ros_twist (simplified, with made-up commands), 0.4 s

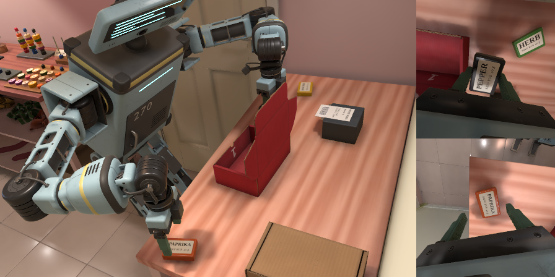R 493 -383 941, 0 1 -100, -42 91 0, 88. L 495 185 987, 0 0 -100, 6 100 0, 58. Base. Camera 1003 -760 1672, -53 61 -59, 81 56 -15

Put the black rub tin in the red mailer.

right_twist: {linear: {x: 0.000, y: 0.000, z: 0.000}, angular: {x: 0.00, y: 0.00, z: 0.00}}
right_gripper: {position: 0.088}
left_twist: {linear: {x: 0.032, y: -0.276, z: -0.030}, angular: {x: -0.01, y: 0.00, z: 0.15}}
left_gripper: {position: 0.052}
cmd_vel: {linear: {x: 0.000, y: 0.000}, angular: {z: 0.000}}
